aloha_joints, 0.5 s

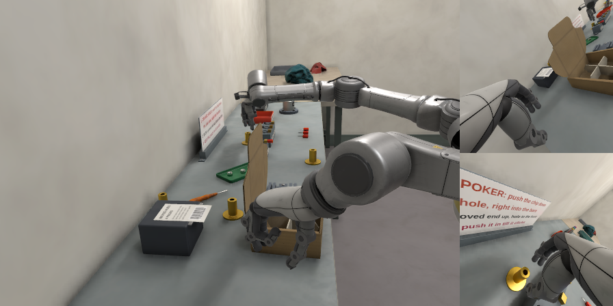R joints 85 58 -80 55 61 -81 76, 813 -549 85, -2 -6 -100, 51 -86 5, 44, tips 14 21 134, 25 80 135, 7 81 135, -11 43 71. L joints 109 118 -97 127 105 -46 7, 517 447 155, 17 -8 -98, -90 40 -19, 45, tips 14 -20 134, 25 -81 135, 7 -81 135, -11 -43 72. Torso joints 551. Base. Camera 418 958 509, 29 -90 -33, -96 -29 -7
[1.902, 2.053, -1.685, 2.219, 1.825, -0.798, 0.131, 0.43, 0.014, -0.020, 0.134, 0.025, -0.081, 0.135, 0.007, -0.081, 0.135, -0.011, -0.043, 0.072, 1.492, 1.007, -1.395, 0.958, 1.059, -1.419, 1.327, 0.42, 0.014, 0.021, 0.134, 0.025, 0.080, 0.135, 0.007, 0.081, 0.135, -0.011, 0.043, 0.071, 0.551, 0.000, 0.000, 0.000]

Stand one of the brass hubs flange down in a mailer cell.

[1.900, 2.055, -1.688, 2.222, 1.822, -0.794, 0.131, 0.43, 0.014, -0.020, 0.134, 0.025, -0.080, 0.135, 0.007, -0.082, 0.135, -0.011, -0.043, 0.072, 1.446, 0.970, -1.410, 0.911, 1.054, -1.355, 1.347, 0.27, 0.014, 0.027, 0.134, 0.025, 0.070, 0.135, 0.007, 0.073, 0.135, -0.011, 0.044, 0.071, 0.553, 0.000, 0.000, 0.000]
